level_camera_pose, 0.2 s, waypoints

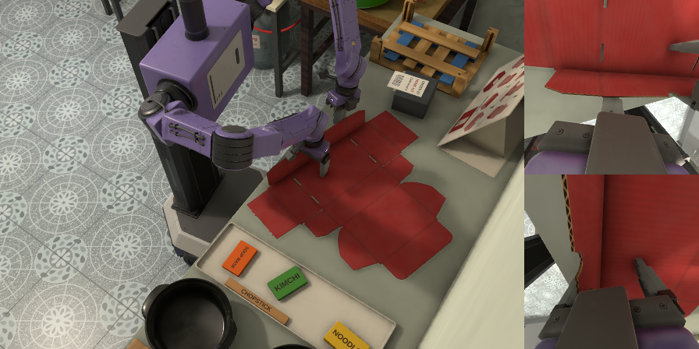R 70 1371 951, -1 100 1, 80 1 -60, 83. L 161 1328 1082, -12 98 -16, -82 -19 -54, 0. Base. Camera 1387, -5 83 56, 100 6 0
R517843488499600501580501440083 L540832520488598484418481446000 B500500500

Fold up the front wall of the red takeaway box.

R517843488499600501580502440083
